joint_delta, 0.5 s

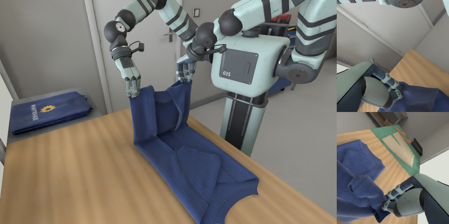R joints 147 27 18 91 -5 -48 -68, 530 -168 249, -1 0 -100, 34 94 0, 1, tips 13 29 105, 18 43 106, 3 42 106, -11 38 102. L joints 152 2 49 111 -12 -32 -54, 314 -116 250, 0 0 -100, 24 97 0, 0, tips 12 -29 104, 17 -37 104, 3 -36 104, -10 -39 102. Torso joints 684. Base. Camera 873 282 517, -64 -56 -52, -66 75 0

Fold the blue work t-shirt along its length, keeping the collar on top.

R537530456528499487468499t505537481i498479489m501488494r500501500 L498458536476505517539500t505469485i498517490m501508496r500499500 B514528500
